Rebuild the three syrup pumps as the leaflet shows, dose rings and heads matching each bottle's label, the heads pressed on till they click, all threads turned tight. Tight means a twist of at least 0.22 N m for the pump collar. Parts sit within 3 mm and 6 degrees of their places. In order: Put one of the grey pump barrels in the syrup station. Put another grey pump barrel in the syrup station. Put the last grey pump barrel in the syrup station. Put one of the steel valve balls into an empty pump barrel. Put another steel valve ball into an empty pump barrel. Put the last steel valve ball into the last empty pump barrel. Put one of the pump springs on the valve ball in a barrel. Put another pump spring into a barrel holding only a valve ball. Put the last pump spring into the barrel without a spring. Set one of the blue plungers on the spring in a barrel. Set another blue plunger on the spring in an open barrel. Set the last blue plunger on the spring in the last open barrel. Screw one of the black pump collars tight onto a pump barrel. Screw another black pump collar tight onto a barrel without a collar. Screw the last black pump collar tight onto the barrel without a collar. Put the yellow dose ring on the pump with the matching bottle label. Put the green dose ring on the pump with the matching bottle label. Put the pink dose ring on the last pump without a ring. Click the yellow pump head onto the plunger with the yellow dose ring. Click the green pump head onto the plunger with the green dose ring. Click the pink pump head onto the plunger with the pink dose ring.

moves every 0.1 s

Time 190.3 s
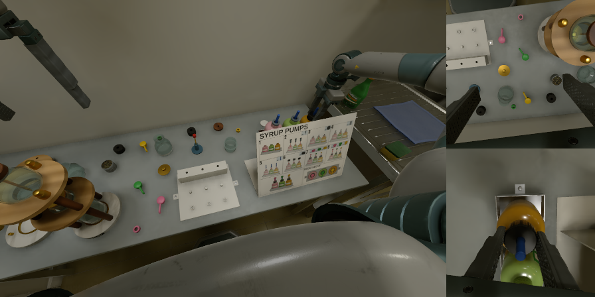C556 R613644393500600500495500400047e641550316 L412559311500600500403500475128e351508254 E485555

R500499499500569500500
R500499499500569500500e497497503
R500499499500557500500
R500499499500536500500
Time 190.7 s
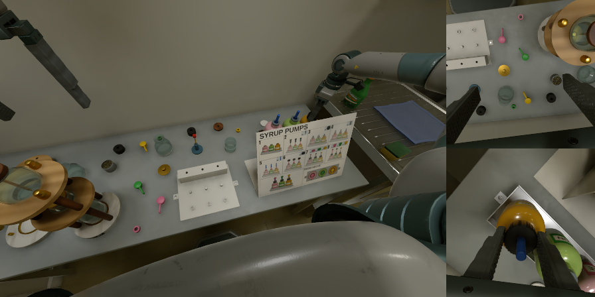C556 R613645393500600500430500429048e640549317 L412559311500600500403500475128e351508254 E485555

hold
R499498499
hold
hold
R499498499500502500515
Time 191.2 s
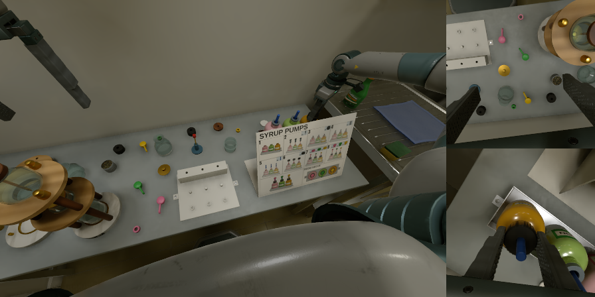C556 R613645393500600500424500435047e640549317 L412559311500600500403500475128e350508254 E485555

hold
hold
hold
R500499499500496500500
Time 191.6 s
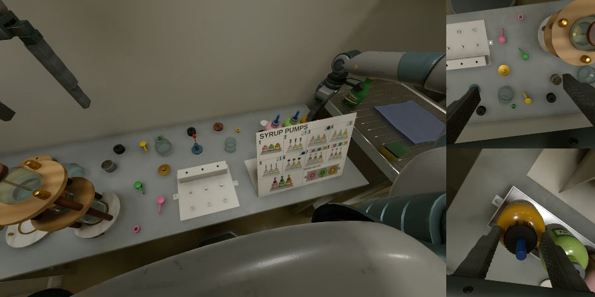C556 R613645393500600500423500436062e640549317 L412559311500600500403500475128e350508254 E485555

R500499499500477500500
R500499499500455500500
R500499498500438500500
R500499498500432500500e499499500
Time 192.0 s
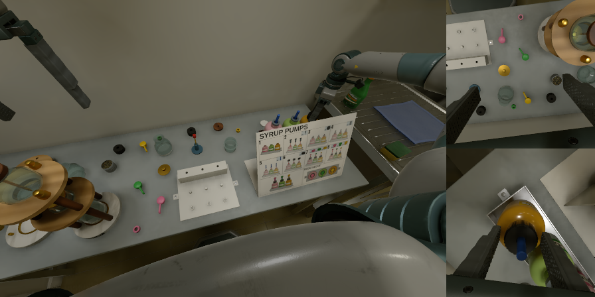C556 R613645393500600500456500410062e640550317 L412559311500600500403500475128e350508254 E485555

R499499498500430500500
R499498499500429500500
R499498499500429500500
R500495499500433501500
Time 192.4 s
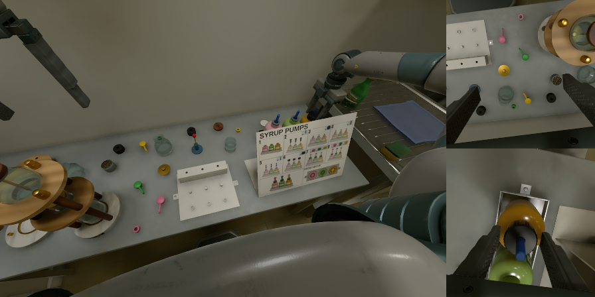C556 R613644393500600500526500404062e640550317 L412559311500600500403500475128e351507254 E485555

R500480499500452501500
R500462499500474500504e502487496
R498447499501487500500
R495442497500489500500
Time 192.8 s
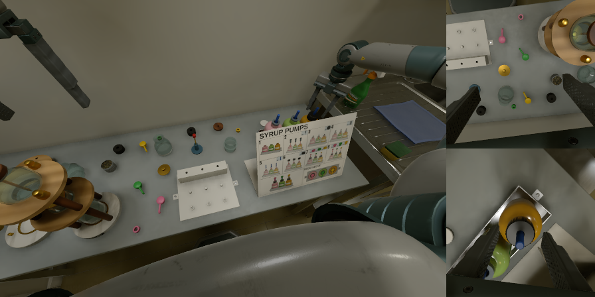C556 R613635393500600500572500431066e641547315 L412559311500600500403500475128e350507254 E485555

R483447494500481500500
R468457490500471500500
R452472485500462500500
R441484482500456500500
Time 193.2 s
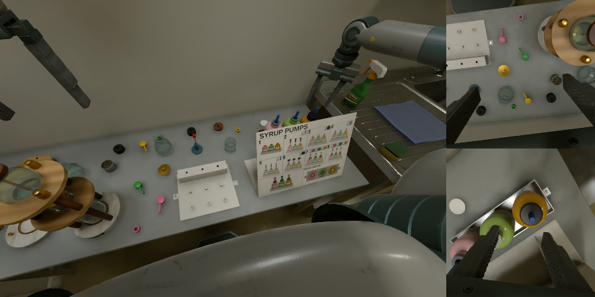C556 R604619391500600500589500455066e642543314 L412559311500600500403500475128e350507255 E485555

R435494480500454500500e485491517
R432500480500454500500e481491521
R432503479500454500500e478493524
R432504479499454500500e475494526
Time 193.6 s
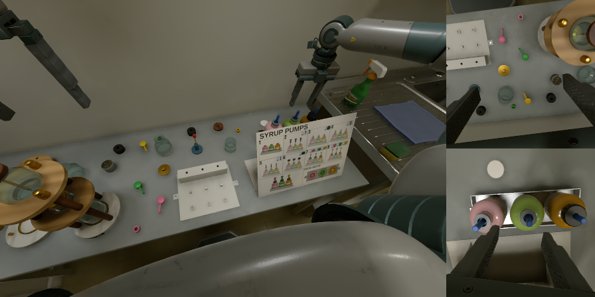C556 R582619385500600501600499508066e637540320 L412559311500600500403500475128e351507254 E485555

R433505479499454500500e472496528
R432505480499454501500e469496529
R432505481500454501500e465495530
R432506482500454501500e460496532
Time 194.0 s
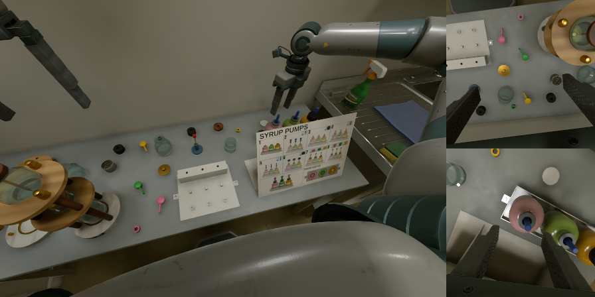C556 R562621379501600500585499553066e627539329 L412559311500600500403500475128e351508254 E485555

R432508485500454501500e456498533
R432510489499454501500e451501534
R432514494499454501500e446504534
R432516500500454501500
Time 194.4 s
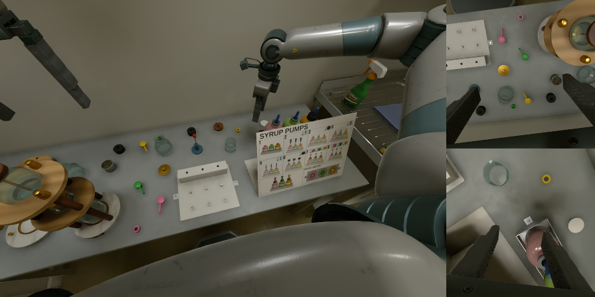C556 R536624375500600500538500593066e611538341 L412559311500600500403500475128e351507254 E485555

R434519505500454501500
R435521510500454501500
R436523513500453501500
R437524515501453501500e436517521
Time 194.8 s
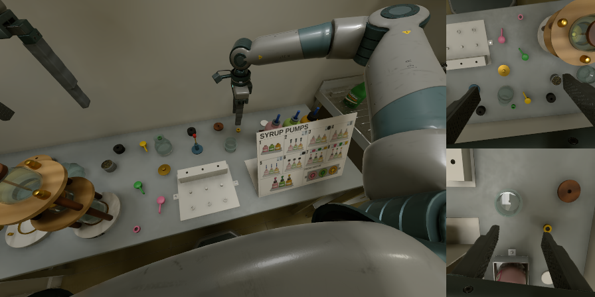C556 R516630377500600499491501600066e591542351 L412559311500600500403500475128e351507254 E485555

R437524517501453501500
R438524518501454501500
R438524517501454501500
R438524517501454501500
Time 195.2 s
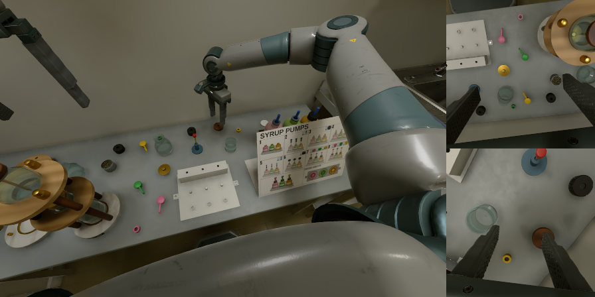C556 R492640384500600499435501576066e569549356 L412559311500600500403500475128e351507254 E485555

R439525517501454501500
R440525517501454500500
R444524516501457501500
R449524515501460501500
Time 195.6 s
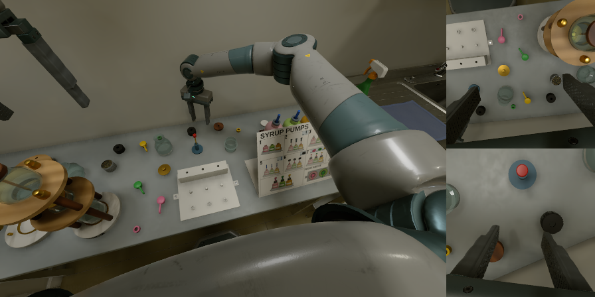C556 R471649390500600499405501531066e546558356 L412559311500600500403500475128e351507254 E485555

R458525513501465501500
R467525510501470501500
R479525507502478501500
R490524504502486500500
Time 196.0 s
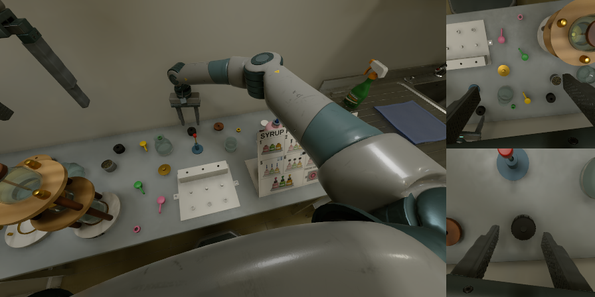C556 R458657394500600499400500494066e529567352 L413559311500600500403500475128e352507254 E485555

R497517502
hold
hold
R502499499500500501500
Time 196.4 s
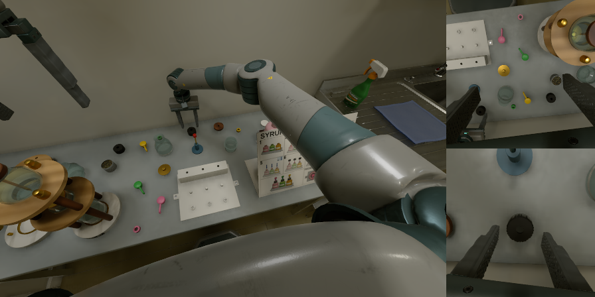C556 R457662395501600500401501489066e526570351 L413559311500600500403500475128e352507254 E485555

hold
hold
R501510499
R500521499
